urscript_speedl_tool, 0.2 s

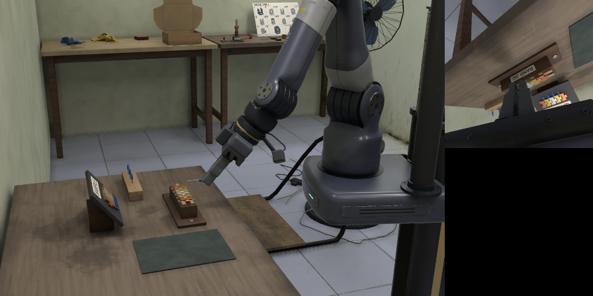R -30 421 1050, -63 78 -3, -2 -6 -100, 4. Camera 490, 0 32 95, 100 0 0

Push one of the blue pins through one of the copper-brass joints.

speedl(in_tool([0.066, 0.033, -0.009, -0.42, -0.18, -0.78]), a=5)
rq_move(252)
